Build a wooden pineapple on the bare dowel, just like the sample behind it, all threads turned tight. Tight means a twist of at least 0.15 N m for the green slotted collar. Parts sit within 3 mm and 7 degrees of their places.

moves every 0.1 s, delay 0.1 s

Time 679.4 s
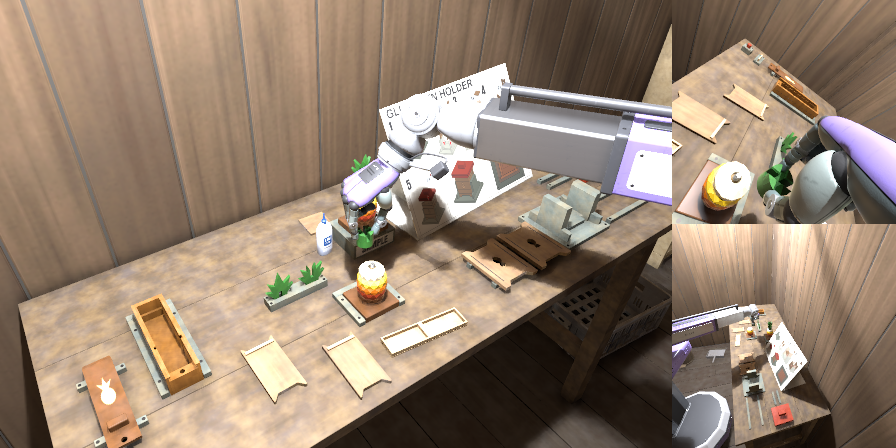C538 R512650438500600501408500462007t516528621i516567622m507532570r492529564l483531556e558598439

hold
R505502493
R508505486
R510506482
R509506485499499500500
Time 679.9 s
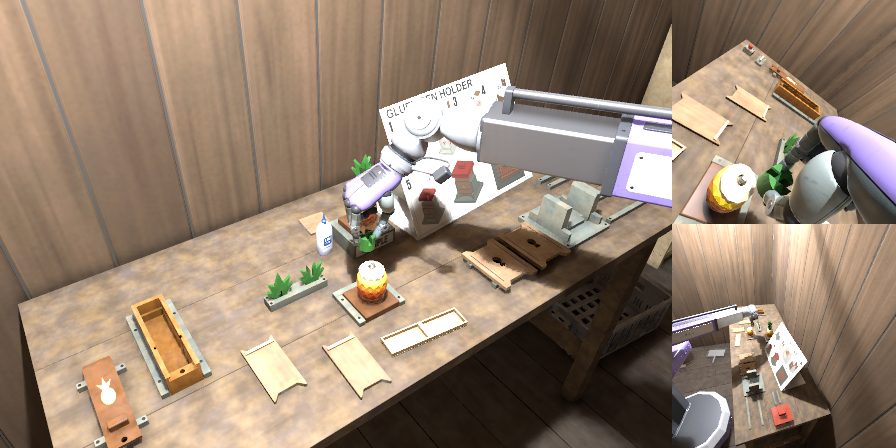C538 R513652435500600500408500462007t516528621i516567622m507532570r492529564l483531556e560599436

R507506489
R504506494t501516495
R503506497
R502507499
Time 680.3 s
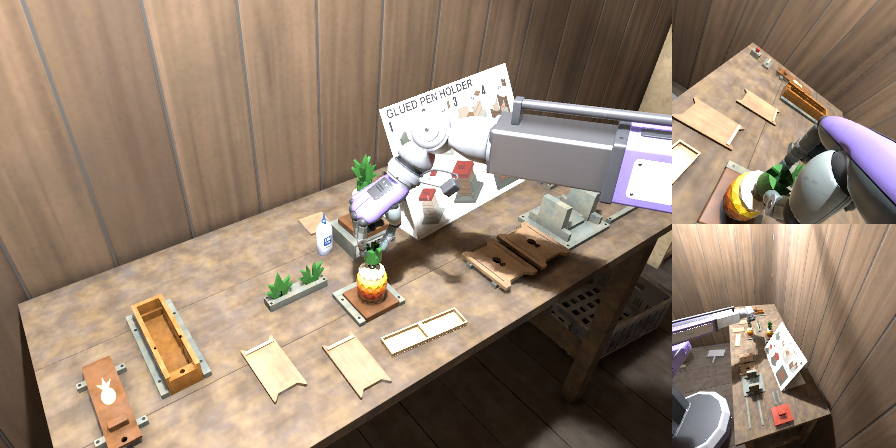C538 R515654430500600500408500461007t516528621i516567622m507532570r492529564l483531556e562602433

R501507500
R501507500
hold
hold
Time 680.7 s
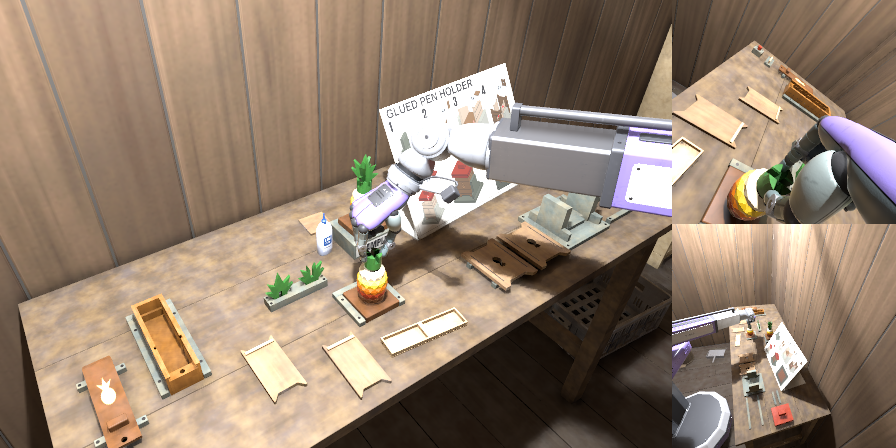C538 R516658430500600499408500461006t516528621i515568623m507532570r492529564l483531556e562604432

R501501500
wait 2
R502501500501522499500
R502501500501544499500
R502500499501555500500
